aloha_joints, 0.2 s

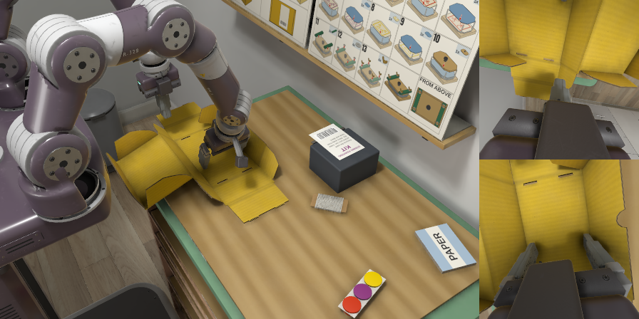R joints -8 29 54 74 55 31 -132, 433 -41 28, 0 42 -91, 100 0 0, 93. L joints -14 15 35 110 1 18 -77, 362 115 101, 1 -1 -100, -100 0 -1, 0. Torso joints 758. Base. Camera 43 -857 814, 35 66 -67, 85 -52 -6
[-0.236, 0.267, 0.615, 1.926, 0.017, 0.318, -1.350, 0.00, -0.141, 0.505, 0.939, 1.295, 0.951, 0.543, -2.295, 0.98, 0.758, 0.000, 0.000, 0.000]

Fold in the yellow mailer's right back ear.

[-0.176, 0.183, 0.686, 2.064, 0.013, 0.204, -1.409, 0.00, -0.145, 0.513, 0.957, 1.282, 0.975, 0.528, -2.319, 0.98, 0.757, 0.000, 0.000, 0.000]
